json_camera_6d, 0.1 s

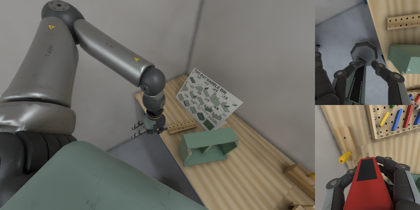R 698 275 419, -2 64 77, -93 26 -25, 36, tips 0 -24 144, 23 27 147, 0 29 146, -23 8 142. L -13 131 563, 0 64 77, 100 -6 6, 16, tips 0 18 145, 23 -103 129, 0 -16 147, -23 -102 129. Base. Camera 776, 0 -64 -77
{"right": {"position": [0.698, 0.275, 0.419], "rotation": [0.357, 0.725, -0.589, -0.934, 0.260, -0.245], "gripper": 0.036, "thumb": [0.000, -0.024, 0.144], "index": [0.023, 0.027, 0.147], "middle": [0.000, 0.029, 0.146], "ring": [-0.023, 0.008, 0.142]}, "left": {"position": [-0.013, 0.131, 0.563], "rotation": [-0.083, -0.767, 0.637, 0.997, -0.062, 0.056], "gripper": 0.016, "thumb": [0.000, 0.018, 0.145], "index": [0.023, -0.103, 0.129], "middle": [0.000, -0.016, 0.147], "ring": [-0.023, -0.102, 0.129]}, "base": [0.000, 0.000, 0.000]}

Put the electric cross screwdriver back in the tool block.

{"right": {"position": [0.754, 0.292, 0.416], "rotation": [0.347, 0.729, -0.590, -0.938, 0.257, -0.234], "gripper": 0.020, "thumb": [0.000, 0.011, 0.126], "index": [0.023, 0.001, 0.139], "middle": [0.000, 0.013, 0.142], "ring": [-0.023, 0.002, 0.140]}, "left": {"position": [-0.013, 0.131, 0.563], "rotation": [-0.083, -0.767, 0.636, 0.997, -0.062, 0.056], "gripper": 0.016, "thumb": [0.000, 0.018, 0.145], "index": [0.023, -0.102, 0.130], "middle": [0.000, -0.015, 0.147], "ring": [-0.023, -0.102, 0.130]}, "base": [0.000, 0.000, 0.000]}
